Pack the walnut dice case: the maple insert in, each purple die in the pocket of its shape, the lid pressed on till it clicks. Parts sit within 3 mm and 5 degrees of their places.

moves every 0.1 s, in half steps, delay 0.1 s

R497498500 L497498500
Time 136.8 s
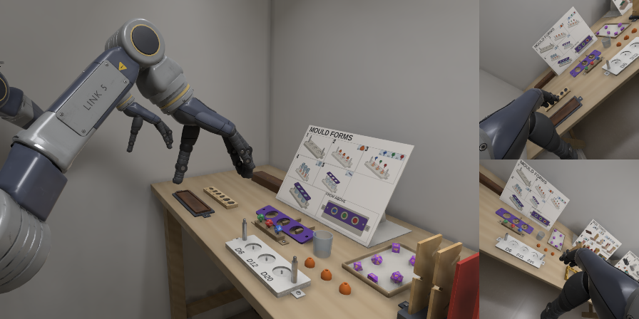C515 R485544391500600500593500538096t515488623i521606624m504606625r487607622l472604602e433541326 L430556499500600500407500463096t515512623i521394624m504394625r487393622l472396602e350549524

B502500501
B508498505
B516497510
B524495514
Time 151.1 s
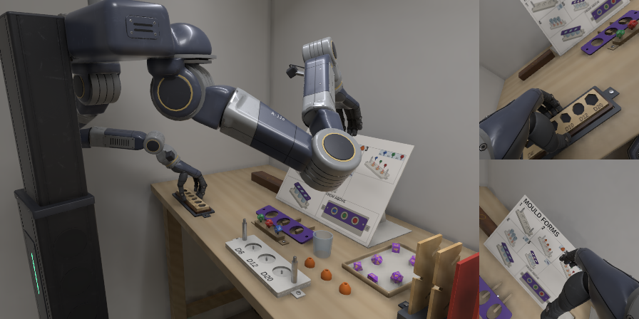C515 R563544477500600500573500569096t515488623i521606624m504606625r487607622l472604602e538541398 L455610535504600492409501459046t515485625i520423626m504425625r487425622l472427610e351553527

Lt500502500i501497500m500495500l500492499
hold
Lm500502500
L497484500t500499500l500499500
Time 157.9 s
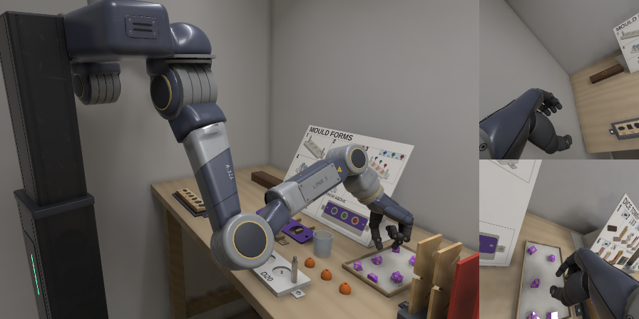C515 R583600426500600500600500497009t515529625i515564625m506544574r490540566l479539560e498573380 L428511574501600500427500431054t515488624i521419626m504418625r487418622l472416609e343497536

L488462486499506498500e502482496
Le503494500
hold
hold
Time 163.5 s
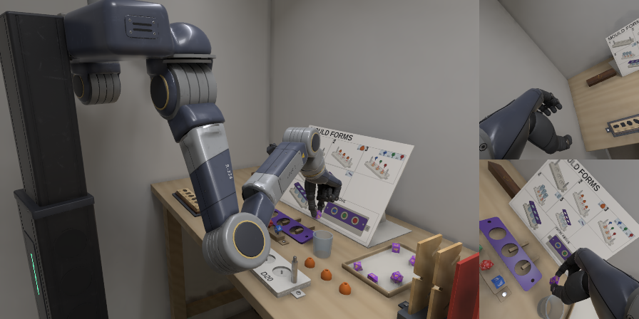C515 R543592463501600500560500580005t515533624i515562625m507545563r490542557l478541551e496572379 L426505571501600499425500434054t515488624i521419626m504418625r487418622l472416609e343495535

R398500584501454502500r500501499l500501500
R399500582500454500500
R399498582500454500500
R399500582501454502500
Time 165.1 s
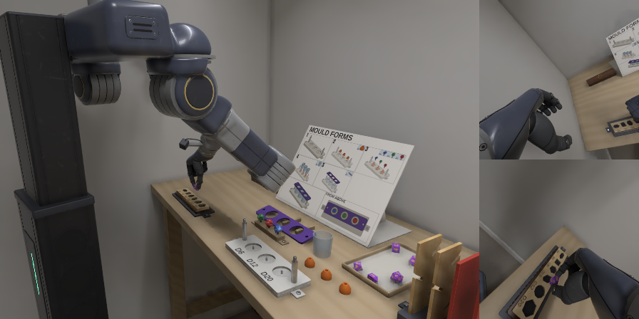C515 R457600532501600499436501577005t515533624i515562625m507545563r490543556l478542551e515560448 L426505572501600499425500434054t515488624i521419626m504418625r487418622l472416609e342495535

R500524500
hold
hold
R502500499501500502500
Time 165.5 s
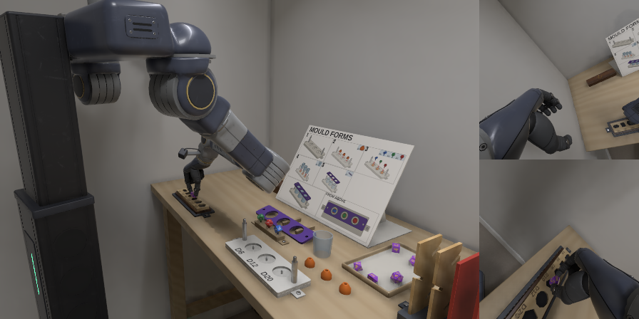C515 R457605533500600500435501576005t515533624i515562625m507545563r490543556l478542551e514561448 L426505571501600499425500434054t515488624i521419626m504418625r487418622l472416609e342495535

hold
R500498497
R502498496
R503502495
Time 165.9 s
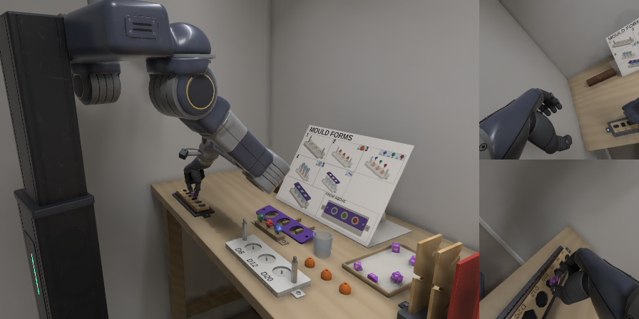C515 R457605533500600500435500576005t515533624i515562625m507545563r490543556l478542551e514561447 L426505572501600499425500434054t515488624i521419626m504418625r487418622l472416609e342495535

R502506496
R500510497
R500508497
R500506497
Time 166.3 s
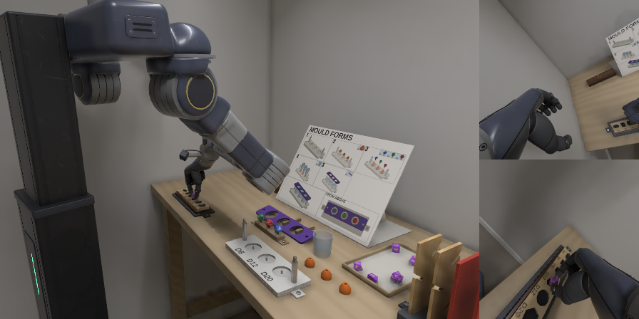C515 R457607532500600500435500576005t515533624i515562625m507545563r490543556l478542551e514562447 L426505572501600499425500434054t515488624i521419626m504418625r487418622l472416609e342495535

hold
hold
R500500497
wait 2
Rt501504499i501496499
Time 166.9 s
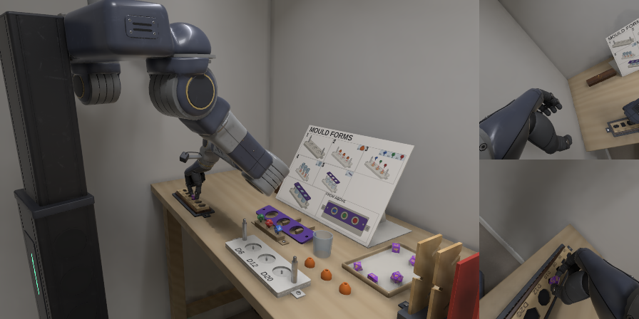C515 R457608532500600500435500576005t515533624i515562625m507545563r490543556l478542551e513562446 L426505572501600499425500434054t515488624i521419626m504418625r487418622l472416609e342495535

Rt501500500i500499500
Rt500498500i500501500
Rt500497500i500503500
Rt500497500i500504500
Rt500493500i500507500m500500502r500499502l500499501
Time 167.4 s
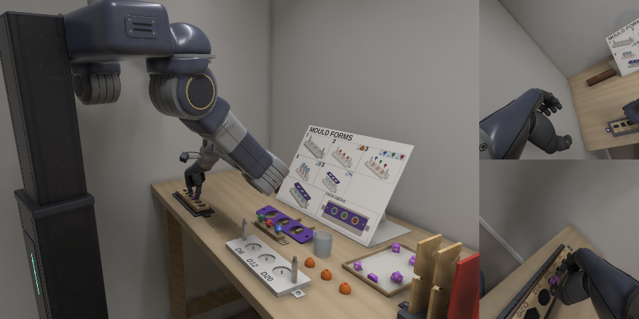C515 R457608532500600500435500576009t515530624i516564625m507545563r490543556l478542551e513562446 L426505572501600499425500434054t515488624i521419626m504418625r487418622l472416609e342495535

Rm500500504r500497503l501498505
Rm500500506r500498506l500499503
Rm500500506r500499504l501498505
Rm500500505l500499504
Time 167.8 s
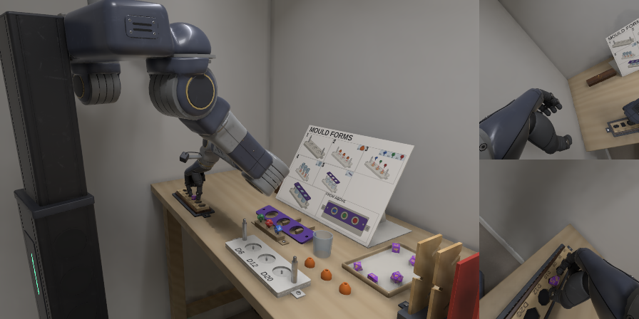C515 R457608532500600500435500576018t515524624i516570625m507545568r490540561l478540555e513562446 L426505572501600499425500434054t515488624i521419626m504418625r487418622l472416609e342495535

R505478493m500499504r500500502
R517442486500502500500m500500502r500500502l500500502
R543428467500506500500m500500502r500500502
R576444441500510500500m500500501r500500502l501500501e539498438
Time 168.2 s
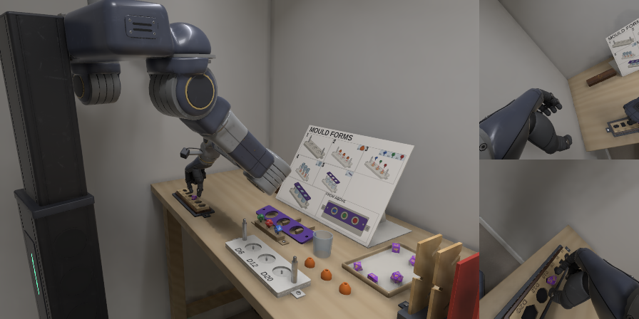C515 R460600531500600500436500577018t515524624i516570625m507544573r490540564l478539559e517561444 L426505572501600499425500434054t515488624i521419626m504418625r487418622l472416609e342495535

R597468426500514500500r500500502e537508411
R605484419500514500500e524514398
R605492417499514498500e512516396
R606498418497514500500e503514398
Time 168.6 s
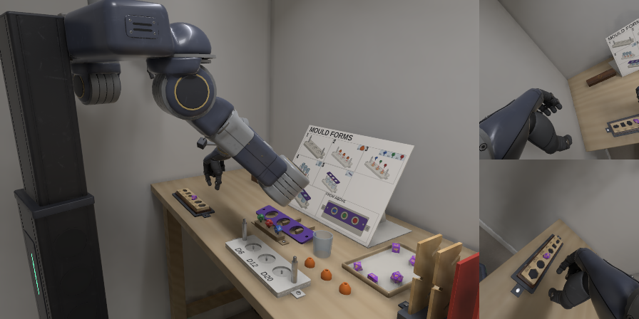C515 R481594516500600501444499583018t515524624i516570625m507544574r490540566l479539559e523563422 L426505571501600499425500434054t515488624i521419626m504418625r487418622l472416609e342495535

R606500418497516500500e495510402
R606500418497516500500e489506407
R606502418498514501500e486502415
R606502418498514501500e484498425
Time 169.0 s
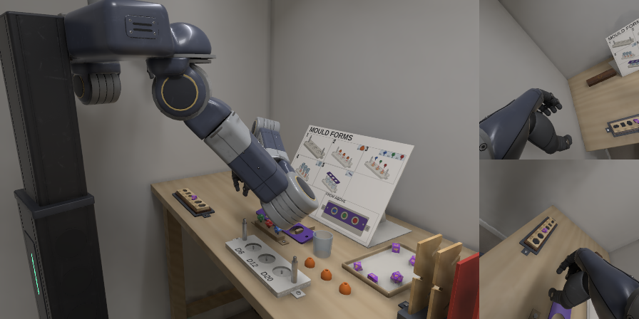C515 R505593499500600500455500589018t515524624i516570625m507544574r490540566l479539559e521565401 L426505572501600499425500434054t515488624i521419626m504418625r487418622l472416609e342495535

R606500418499514498500e483494433
R608500420499516498500e485490442
R606500421498516501500e490488451
R605500419500514500500e495486457
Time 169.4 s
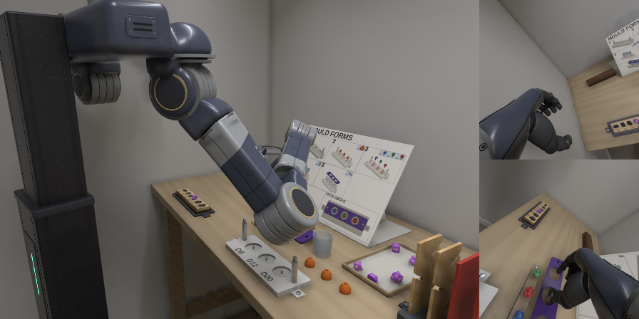C515 R529594482500600500465500594018t515524624i516570625m507544574r490540566l479539559e517564387 L426505571501600499425500434054t515488624i521419626m504418625r487418622l472416609e342495535

R605500419499514498500e499484464
R606500421499516498500e504480471
R606500421500516500500e509476477
R605500419500516500500e514474483
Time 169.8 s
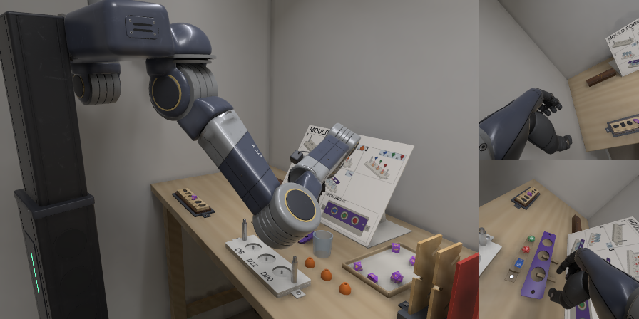C515 R552594465500600500476500597018t515524624i516570625m507544574r490540566l479539559e518560380 L426505571501600499425500434054t515488624i521419626m504418625r487418622l472416609e343495535

R605498419499514498500e519472489
R605498419499514498500e526468494
R604500422500516500500e530466498
R604504422500516500500e535464504
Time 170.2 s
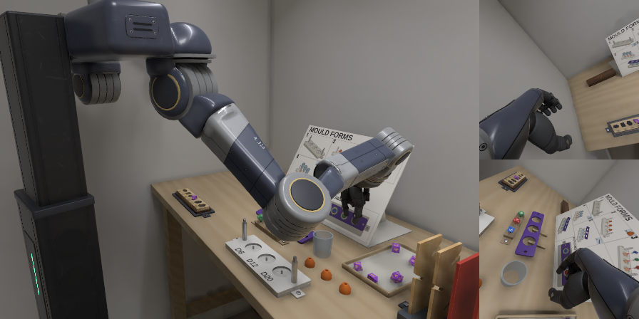C515 R579594446499600500489499599018t515524624i516570625m507544574r490540566l479539559e523553379 L426505571501600499425500434054t515488624i521419626m504418625r487418622l472416609e342495535

R603512424499516498500e539462515
R599524425499514498500e542460525
R577538440499512498500
R546552464
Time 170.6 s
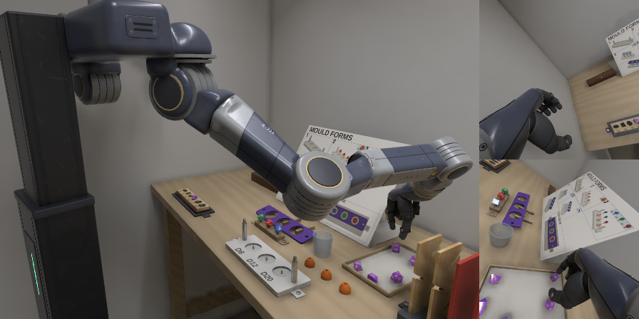C515 R599598433499600500498500600018t515524624i516570625m507544574r490540566l479539559e531545384 L426505571501600499425500434054t515488624i521419626m504418625r487418622l472416609e342495535

R518546485499504498500
R503522495
hold
hold
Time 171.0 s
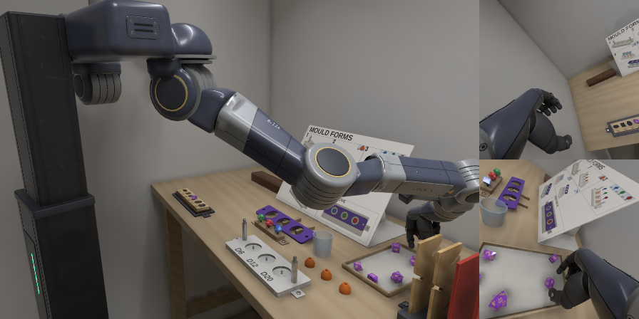C515 R603605430500600500501500600018t515524624i516570625m507544574r490540566l479539559e533545387 L426505571501600499425500434054t515488624i521419626m504418625r487418622l472416609e342495535

hold
hold
hold
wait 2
R496514501500496500500
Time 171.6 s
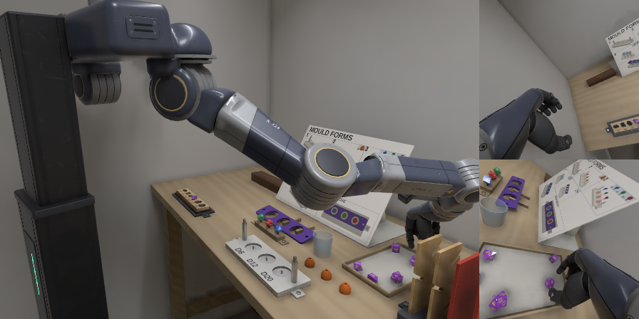C515 R603605430500600500501500600018t515524624i516570625m507544574r490540566l479539559e533545387 L426505571501600499425500434054t515488624i521419626m504418625r487418622l472416609e342495535

R497530503500494500500
R498532501500496500500
R499524498
R497512500502498499500
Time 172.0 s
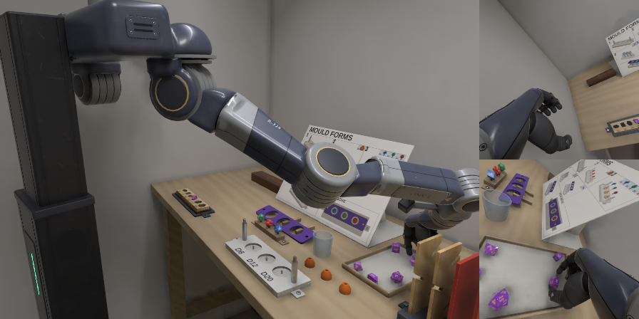C515 R603611430500600500498500600018t515524624i516570625m507544574r490540566l479539559e534546390 L426505571501600499425500434054t515488624i521419626m504418625r487418622l472416609e342495535

hold
hold
hold
Rt500504500i500496500
R499500498t500505500
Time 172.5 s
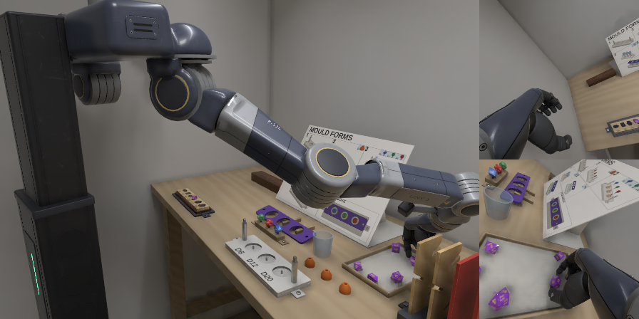C515 R603612430500600501497499600018t515524624i516570625m507544574r490540566l479539559e534546391 L426505571501600499425500434054t515488624i521419626m504418625r487418622l472416609e342495535

Rt499505500i499495500
Rt500505500i500495500
Rt500505500i500495500
Rt500503499i500496499
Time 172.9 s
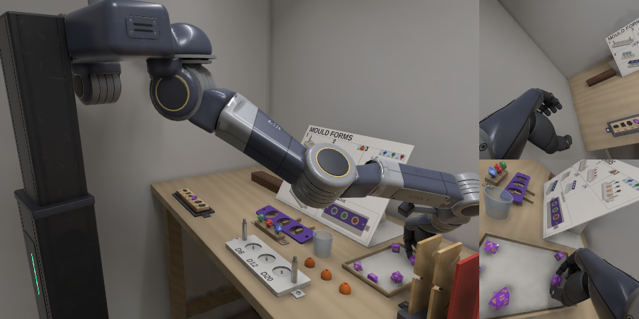C515 R603612430500600501497499600011t515529625i515566626m507544574r490540566l479539559e534546391 L426505571501600499425500434054t515488624i521419626m504418625r487418622l472416609e342495535

Rt501507497i501492497m500500497r500501498l500500498
Rt501508497r500500497
R497492500t501510498i502491498m500500497r500500497l501500497
R493458504i501492498m500500497r500500497
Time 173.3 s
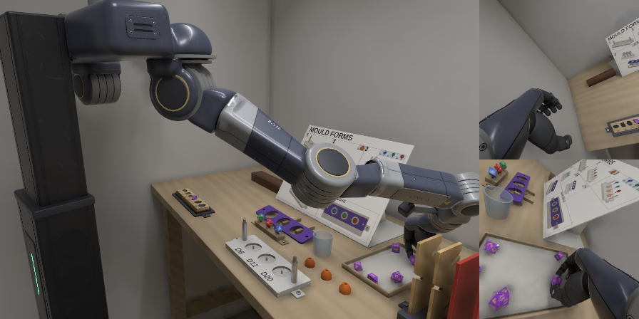C515 R603611430500600500497500600010t515529624i515565625m507544571r490540563l479539557e534546390 L426505571501600499425500434054t515488624i521419626m504418625r487418622l472416609e342495535

R482424510500502500500m500500497r500500497l501501498
R458422525500506500500i501491498m500500497r500500497l500500498e469508448
R437438540500510500500e459520448
R420454554500514500500m500500497r500501497l500500498
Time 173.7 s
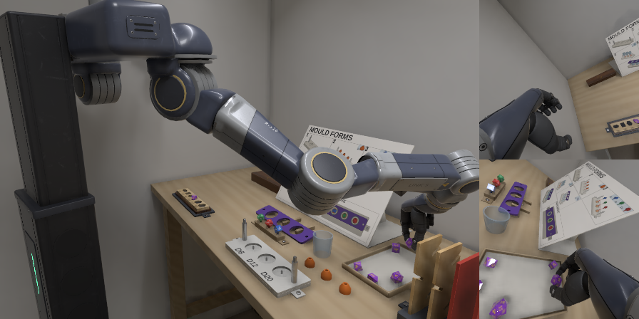C515 R597598434500600500500500600010t515529625i515565625m507544568r490540560l479540555e527549380 L426504571501600499425500434054t515488624i521419626m504418625r487418622l472416609e342495535

R405470567501516502500
R394482573501516502500m500500497r500501498l500501498
R393492575500516500500e451542492
R393496575500516500500m500501498r499501499l500501498e455538499
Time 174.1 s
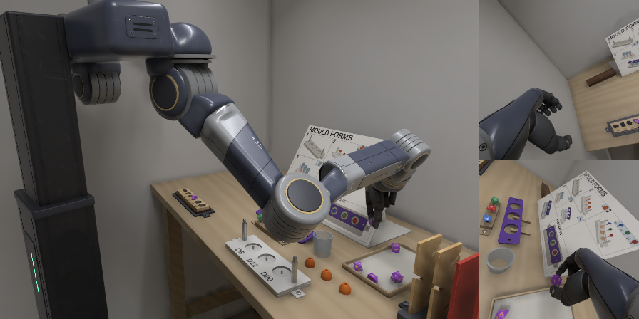C515 R576592448501600500512500599010t515529625i515565625m507544564r490541557l479540553e515559375 L426505571501600499425500434054t515488624i521419626m504418625r487418622l472416609e343495535

R392498573501518502500e458540509
R392498573501518502500e463540518
R393498575501516502500r500501499l500501500e468538527
R393498575501516502500e472536535
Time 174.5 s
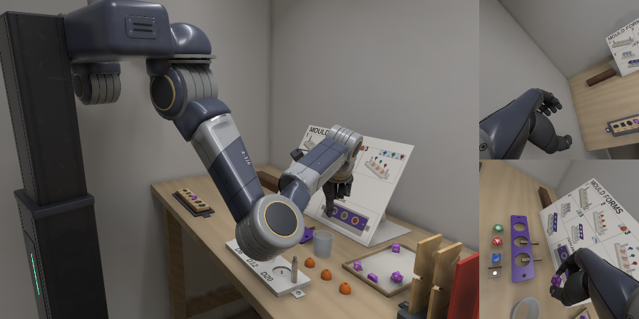C515 R552592464501600500525500597010t515529625i515565625m507545563r490542557l478541551e506567379 L426505571501600499425500434054t515488624i521419626m504418625r487418622l472416609e343495535

R392500573501518502500
R393500572500518500500
R393498572500516500500
R393498572500518500500
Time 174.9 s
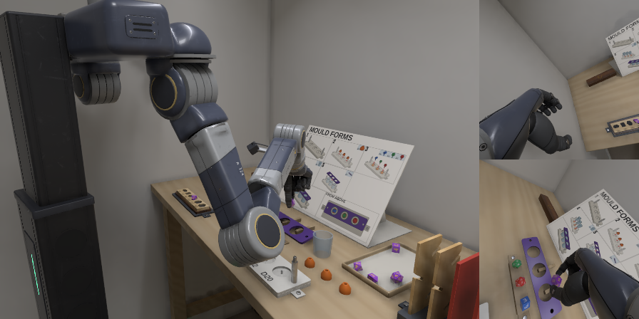C515 R528592480500600500538500593010t515529625i515565625m507545563r490543556l478542551e501575390 L426505571501600499425500434054t515488624i521419626m504418625r487418622l472416609e343495535

R394500573500518500500e498522575
R399500570500516500500e511512578
R407500563500516500500e523502580
R410500561500516500500e525496586
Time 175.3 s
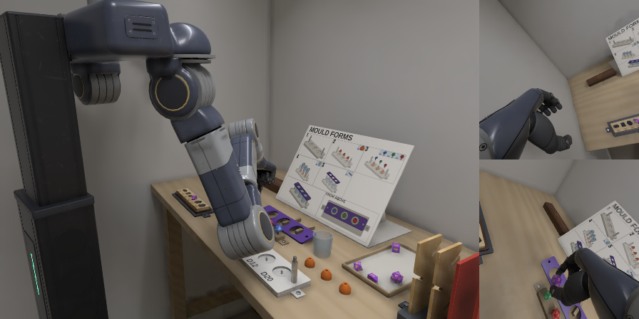C515 R505592495500600500549500587010t515529625i515565625m507545563r490543556l478542551e502578406 L426505572501600499425500434054t515488624i521419626m504418625r487418622l472416609e343495535

R410498561503514500500e520490595
R410498561503514500500e513486602
R407502563500514500500e503480612
R399508567500514500500e487474618
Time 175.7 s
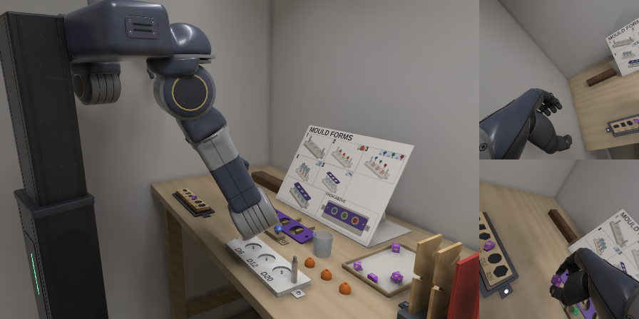C515 R486592509500600500559500581010t515529625i515565625m507545563r490543556l478542551e505575429 L426505571501600499425500434054t515488624i521419626m504418625r487418622l472416609e343495535

R399518567501516502500e471474611
R401532563501516502500e456476597
R422546547503510500500e458486562
R458556525503504500500e473500520
